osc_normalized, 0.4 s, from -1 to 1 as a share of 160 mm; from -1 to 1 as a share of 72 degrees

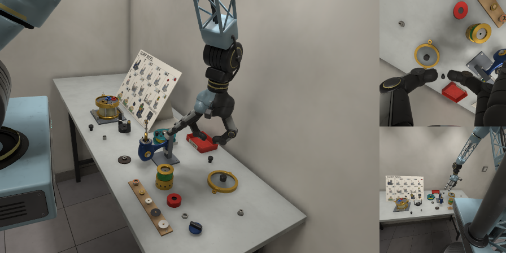R 616 127 170, 2 2 -100, -70 71 0, 18, tips 0 -22 157, 30 123 159, 0 19 160, -30 122 159. Camera 199 -487 603, 43 77 -47, 90 -43 11

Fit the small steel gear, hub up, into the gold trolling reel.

[0.129, -0.641, -0.239, -0.003, 0.008, 0.065, 0.76, 0.000, 0.000, 0.000, 0.000, 0.000, 0.000, 0.000, 0.000, 0.000, 0.000, 0.000, 0.000]
